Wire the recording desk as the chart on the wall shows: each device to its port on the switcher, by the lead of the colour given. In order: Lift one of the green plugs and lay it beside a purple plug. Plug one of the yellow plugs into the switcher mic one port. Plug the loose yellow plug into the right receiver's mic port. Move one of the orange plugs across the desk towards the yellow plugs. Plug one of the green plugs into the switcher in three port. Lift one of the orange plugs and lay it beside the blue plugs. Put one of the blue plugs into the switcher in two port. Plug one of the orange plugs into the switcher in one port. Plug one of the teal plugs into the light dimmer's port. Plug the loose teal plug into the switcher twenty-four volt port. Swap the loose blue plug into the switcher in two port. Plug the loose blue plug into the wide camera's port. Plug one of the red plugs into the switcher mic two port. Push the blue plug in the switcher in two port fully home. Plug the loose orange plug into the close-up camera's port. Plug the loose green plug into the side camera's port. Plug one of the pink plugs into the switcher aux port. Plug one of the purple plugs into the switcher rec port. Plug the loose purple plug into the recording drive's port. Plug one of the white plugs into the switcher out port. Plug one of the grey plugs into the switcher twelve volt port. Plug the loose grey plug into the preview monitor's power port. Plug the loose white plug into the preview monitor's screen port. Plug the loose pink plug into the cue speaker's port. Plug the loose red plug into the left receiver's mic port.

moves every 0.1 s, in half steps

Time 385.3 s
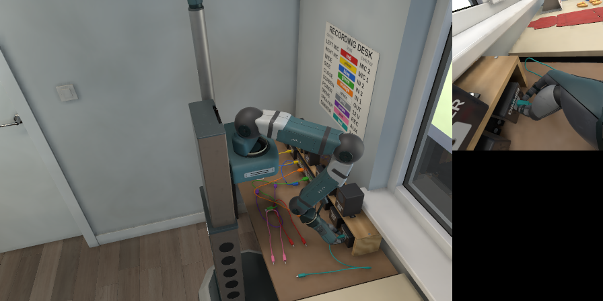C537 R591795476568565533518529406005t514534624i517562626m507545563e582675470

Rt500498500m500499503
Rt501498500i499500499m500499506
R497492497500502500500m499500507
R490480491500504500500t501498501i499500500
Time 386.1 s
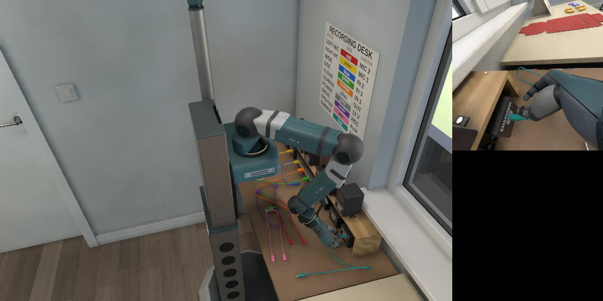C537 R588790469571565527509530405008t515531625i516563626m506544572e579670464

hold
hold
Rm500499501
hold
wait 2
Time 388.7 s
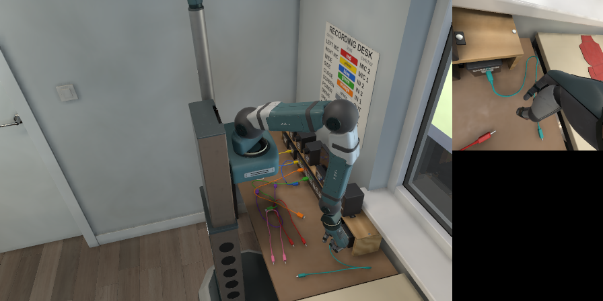C537 R574783458467589532566546441011t515529625i515565626m506543574e568635457

R505500497507466516500
R505500495507466516500
R505502495508464516500
R505502497509464514500
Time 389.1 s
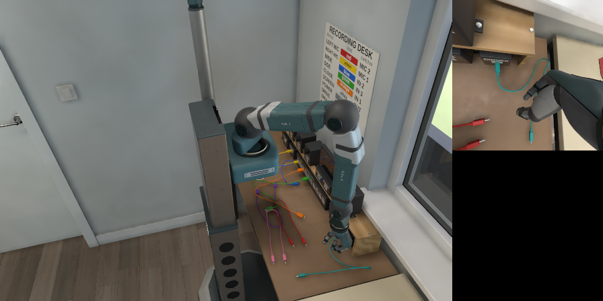C537 R574783457449582526573557462011t515529625i515565626m506543574e569636458

R505502497509466512500
R503500497509468512500
R503500497508472510500
R502502499506480508500
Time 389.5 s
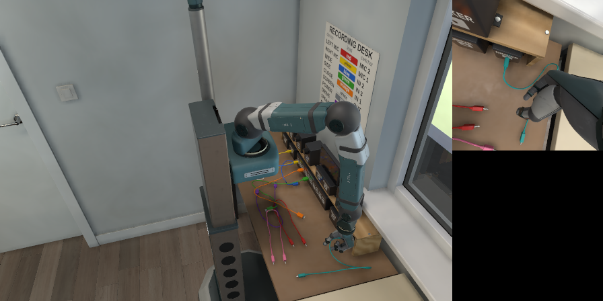C537 R575783456438576518574565482011t515529625i515565626m506543574e570638459

R500502498503490505500
hold
R500498500500500500500
hold
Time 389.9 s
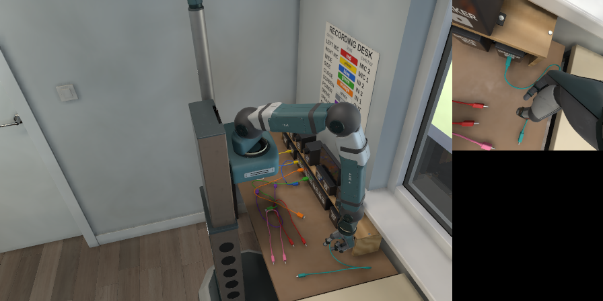C537 R575783456436575517574566485011t515529625i515565626m506543574e571639459

R500500500
hold
B496500500
B484500500
B470500500
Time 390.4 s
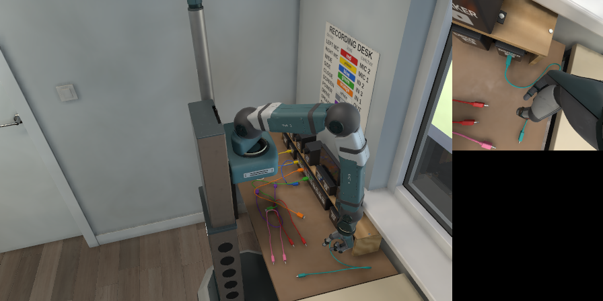C537 R573784456436575517573566485011t515529625i515565626m506543574e568639458

B465500500
B473500500
hold
hold
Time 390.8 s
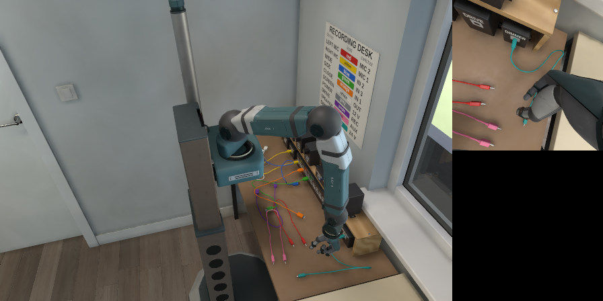C537 R561783453437575517574566485011t515529625i515565626m506543574e558639456

hold
hold
hold
hold
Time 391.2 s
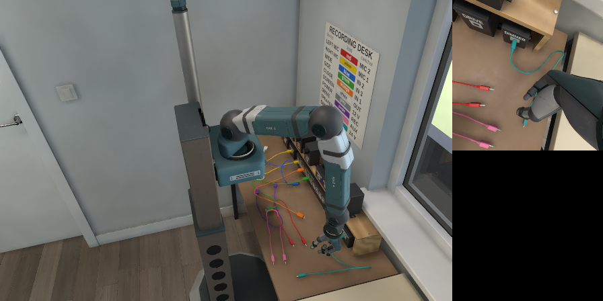C537 R562783453436575517574566485011t515529625i515565626m506543574e558639456

hold
hold
hold
R500500498503490503500
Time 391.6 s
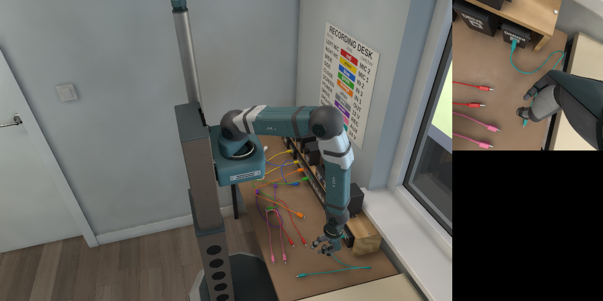C537 R562783454436575517574566485011t515529625i515565626m506543574e558639456

R500502498506478508500
R501502496510472509500
R501502496512470511500
R500504498514468511500
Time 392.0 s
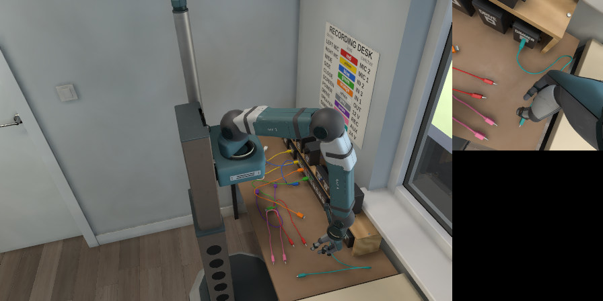C537 R562783452430570510571571503011t515529625i515565626m506543574e559641456

R500504498514468509500
R501502496515468508500
R501500496517468508500
R501502496517468508500
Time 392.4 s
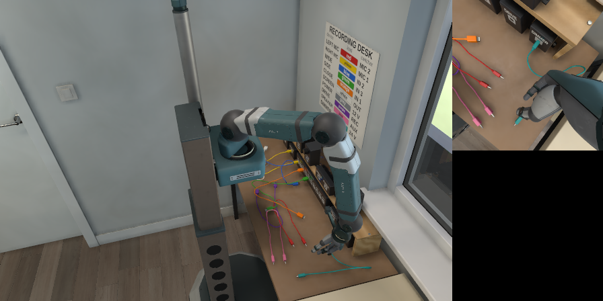C537 R562784451424566501564573524011t515529625i515565626m506543574e561646456

R501504496517470508500
R501502496517470508500
R499502496519470507500
R499502496519470507500
